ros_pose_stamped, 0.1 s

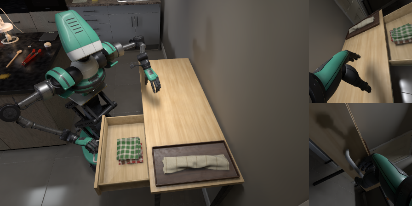R 362 -321 773, 66 -10 -75, 67 54 52, 29, tips 15 24 124, 21 69 126, 4 68 125, -12 70 121, -28 72 109. L 461 199 1001, 4 -1 -100, -93 37 -4, 96, tips 15 12 123, 21 -104 125, 4 -106 126, -13 -107 121, -28 -105 102. Base. Camera 1042 -655 1863, -38 60 -70, 84 54 0
right_pose: {position: {x: 0.3620, y: -0.3211, z: 0.7727}, orientation: {x: 0.464, y: 0.811, z: 0.128, w: 0.333}}
right_gripper: {position: 0.0289}
right_thumb: {thumb_x: 0.0146, thumb_y: 0.0243, thumb_z: 0.1242}
right_index: {index_x: 0.0208, index_y: 0.0688, index_z: 0.1255}
right_middle: {middle_x: 0.0037, middle_y: 0.0678, middle_z: 0.1248}
right_ring: {ring_x: -0.0122, ring_y: 0.0698, ring_z: 0.1213}
right_little: {little_x: -0.0277, little_y: 0.0719, little_z: 0.1090}
left_pose: {position: {x: 0.4611, y: 0.1987, z: 1.0012}, orientation: {x: -0.563, y: 0.826, z: -0.016, w: 0.013}}
left_gripper: {position: 0.0960}
left_thumb: {thumb_x: 0.0153, thumb_y: 0.0124, thumb_z: 0.1230}
left_index: {index_x: 0.0212, index_y: -0.1041, index_z: 0.1248}
left_middle: {middle_x: 0.0042, middle_y: -0.1060, middle_z: 0.1258}
left_ring: {ring_x: -0.0129, ring_y: -0.1071, ring_z: 0.1213}
left_little: {little_x: -0.0282, little_y: -0.1047, little_z: 0.1021}
base: {forward: 0.0000, left: 0.0000, turn_left: 0.000}

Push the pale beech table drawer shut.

right_pose: {position: {x: 0.3631, y: -0.3201, z: 0.7716}, orientation: {x: 0.463, y: 0.812, z: 0.127, w: 0.332}}
right_gripper: {position: 0.0303}
right_thumb: {thumb_x: 0.0146, thumb_y: 0.0251, thumb_z: 0.1242}
right_index: {index_x: 0.0208, index_y: 0.0674, index_z: 0.1255}
right_middle: {middle_x: 0.0047, middle_y: 0.0690, middle_z: 0.1258}
right_ring: {ring_x: -0.0122, ring_y: 0.0687, ring_z: 0.1213}
right_little: {little_x: -0.0276, little_y: 0.0708, little_z: 0.1090}
left_pose: {position: {x: 0.4615, y: 0.1989, z: 1.0009}, orientation: {x: -0.563, y: 0.826, z: -0.015, w: 0.012}}
left_thumb: {thumb_x: 0.0156, thumb_y: 0.0127, thumb_z: 0.1234}
left_index: {index_x: 0.0212, index_y: -0.1061, index_z: 0.1246}
left_middle: {middle_x: 0.0043, middle_y: -0.1062, middle_z: 0.1258}
left_ring: {ring_x: -0.0128, ring_y: -0.1073, ring_z: 0.1212}
left_little: {little_x: -0.0283, little_y: -0.1049, little_z: 0.1022}
